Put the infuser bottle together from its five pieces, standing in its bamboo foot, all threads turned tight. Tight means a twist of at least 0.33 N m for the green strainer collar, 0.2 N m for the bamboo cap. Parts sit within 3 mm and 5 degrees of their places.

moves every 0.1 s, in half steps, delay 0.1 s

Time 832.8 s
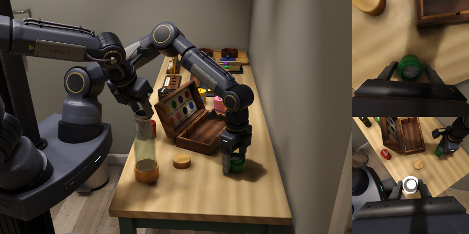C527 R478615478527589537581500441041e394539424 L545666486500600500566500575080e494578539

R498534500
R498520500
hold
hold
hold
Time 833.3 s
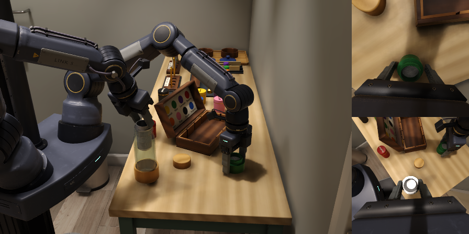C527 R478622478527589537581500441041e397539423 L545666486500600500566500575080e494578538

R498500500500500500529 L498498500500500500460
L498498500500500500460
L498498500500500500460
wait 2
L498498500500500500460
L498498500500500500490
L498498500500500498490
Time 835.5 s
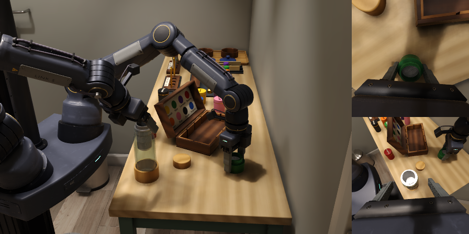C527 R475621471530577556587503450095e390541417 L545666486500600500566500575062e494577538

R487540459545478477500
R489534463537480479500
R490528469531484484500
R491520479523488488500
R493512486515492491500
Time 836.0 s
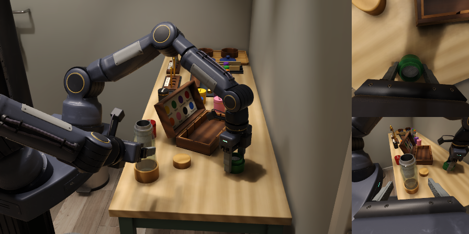C527 R472632460528545585595502468095e395559394 L545666486500600500566500575062e494577539

R496506494
hold
hold
R498498502500500500500
hold
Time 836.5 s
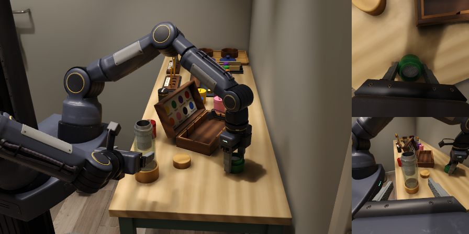C527 R471633458526537589596500472095e395564389 L545666486500600500566500575062e494577539

hold
R498500500
hold
hold
R498498502
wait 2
R501506512508500497500 L498480502
R506514526518500495500 L498458502500498500500
R511522539526500492500 L494432500500494500500
R513526549526500492500 L484418501500484500500
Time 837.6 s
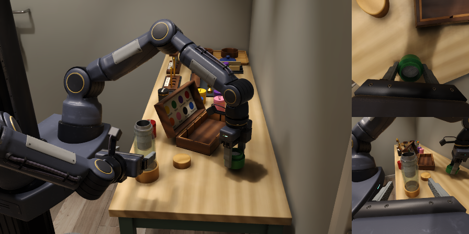C527 R472636462527528592596500472095e398569386 L544660486500600500565500576062e493575539

R514522557518500495500 L460414501500458500500
R514514561e543554487 L434416502500432500500
R514508557 L420422503500418502500
R511508547 L416428504500414502500
R508506536 L412434502500410500500
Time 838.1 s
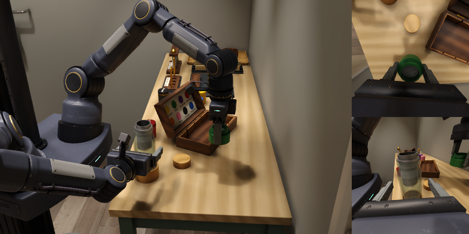C527 R477641477528517595596500472095e409586380 L530638486500600500517500599062e481559542

R506502524500500500460 L410434502500408500500e433446519
R501500512500500500460 L408438502500408502500e435454520
R500500504500500500460 L406440502500406502500e435458520
L404442502500404500500
R498500500500500500460 L406448502500404500500
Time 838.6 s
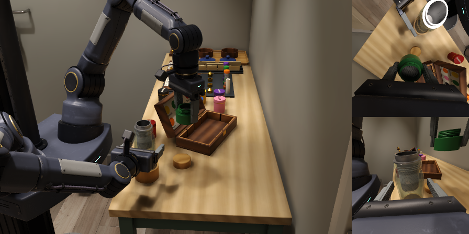C527 R478641481527517595596500472083e413589381 L505621486500600500435500576062e462544547

R498498502500502500460 L404450502500404500500
R498498502500502500460 L406454502500408500500
R498498502500500500490 L414462502500416500500
R498498502500498500490 L430472503498432502500
R500498500500500500490 L450480503498450502500
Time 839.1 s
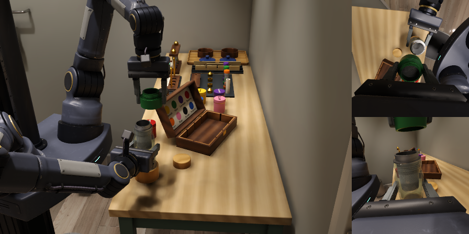C527 R478641481528517595596500472063e413590380 L481609487500600500400500503062e445536554

L466486502500466500500
L482494501502484500500
R498498502
hold
hold
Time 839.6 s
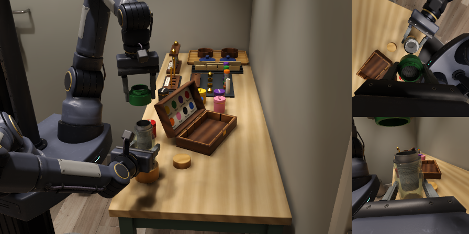C527 R478641481528517594596500471063e413589380 L475607487500600501402500482062e442536557

hold
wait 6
L501512490494498498500
L502528476486494497500
L504540466482492497500
L505546462482494497500
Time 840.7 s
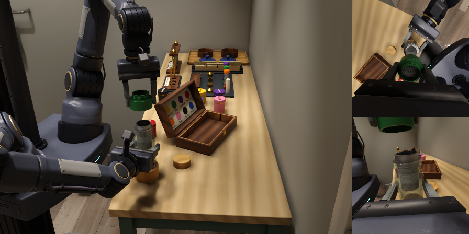C527 R478641481528517594596501472063e413589380 L475611483501600494402500480062e442536556

L504542472488496497500
L501536488494498498500
L498528498496498498500
L498520500
L498512498
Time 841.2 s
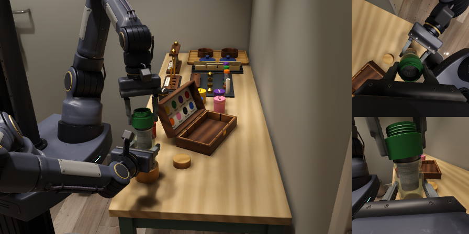C527 R478641481528517594596501472063e413589380 L476621478503599486403500477062e444536553

L500506496
L502500494502500500500
L500498494504500502500
L500500496508500501500
L500502498512502503500
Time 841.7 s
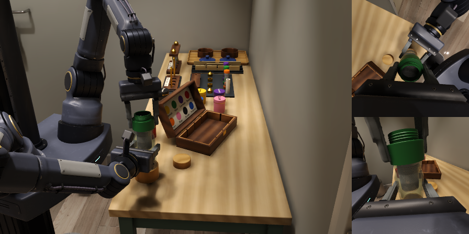C527 R478641481528517594596501471063e413590380 L477623476502599489403500476062e446536551

L498504500514500503500
R498498504498498498500 L498508502514500503500
L498508504508500501500
L498506506
hold
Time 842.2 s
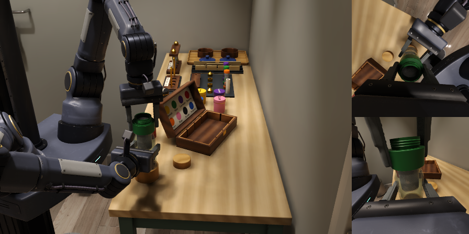C527 R478641481527517595596500472063e413589381 L477624476500600500403500477062e448537544

R498498502 L498504504
hold
hold
L498504504500546500504
L498504504500590500500
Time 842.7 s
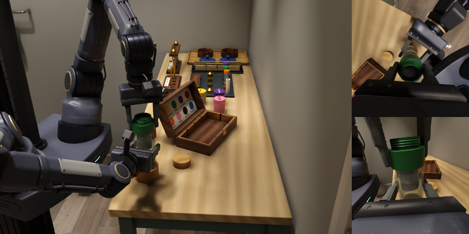C527 R478642481527518595596500472063e413589381 L477624477500600499402500481062e448537544

L498504504502608500500
L498504504502610500500
L498504504500610500500e525510508
L498504504500610500500
L500504504502612500500
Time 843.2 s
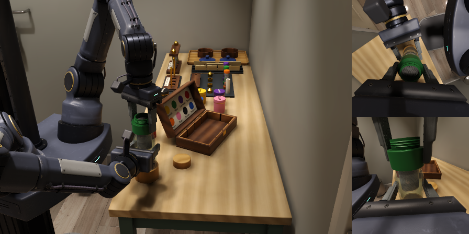C527 R478642481528518594596500472063e413589381 L476624477500600499431500572062e452539547

L500504504502608500500
L500502504500608500500
L498502504500610500500
L498502504500612498500
L498502502500608498500
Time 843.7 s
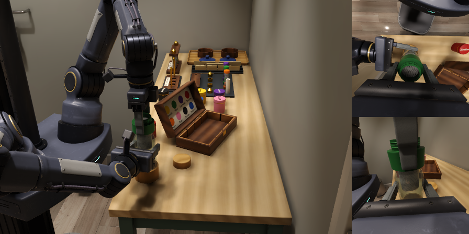C527 R478642481528518594596500472063e413589381 L476625477500600500526500597062e457541549

L500502502500610500500e526516506
L500502502500612500500
L500502504500610498500
L498502502500608498500
L498502502500610498500
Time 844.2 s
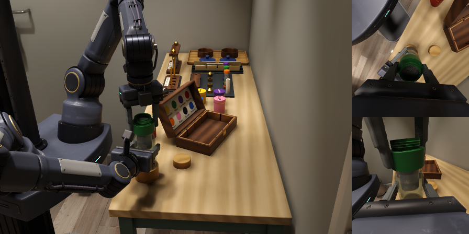C527 R478641481528518594596500472063e413589381 L476625477500600500596500528062e462544551

L500502502500610500500e529518508
L500502502500610500500
L498502502500610500500
L498502502500610498500
L498502502500608500500e531524508
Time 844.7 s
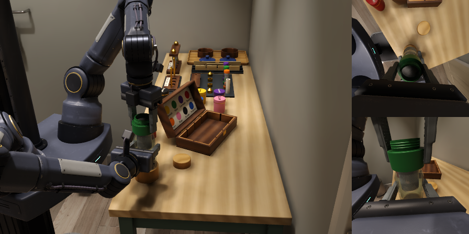C527 R478642481528518595596500472063e413589381 L477625477500600500574500432062e469548553

L498502502500608500500
L498502502500610500500
L498502502500612500500e534532506
L498502502500608500500
L498502502500608500500
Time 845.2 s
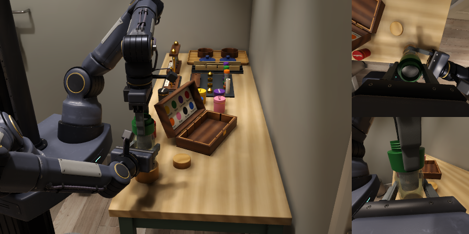C527 R478642481528518595596500472063e413589381 L477625477500600500481500402062e477555554

L498502502500610500500
L498502502500608500500e536540502
L498502504500610500500
L498502504500608500500
L498502502500602500515
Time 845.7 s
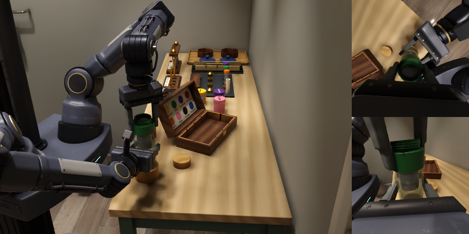C527 R478641481527518594596500472063e413589381 L477625477500600500406500465062e485564555

L498502502500564500500
L498500502500522500500
hold
L498500502500500500500
hold
